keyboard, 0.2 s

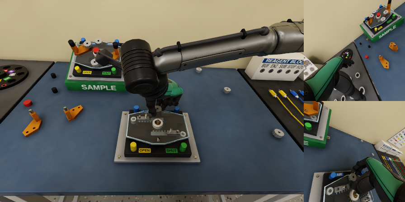R 33 311 298, 0 100 2, 56 -2 83, 20, tips 14 30 124, 23 65 125, 6 64 125, -10 41 57, -22 42 51. L -441 226 211, 0 100 0, 10 0 -100, 96, tips 15 12 123, 21 -106 124, 4 -106 125, -13 -107 122, -28 -104 102. Base. Head -16 32. Camera 378, 4 69 73, 100 -6 0

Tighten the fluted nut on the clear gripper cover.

R> w1 e25 x15 thumb 0 2 -1 index 0 -1 -1 middle 0 -1 -1 ring 0 1 0
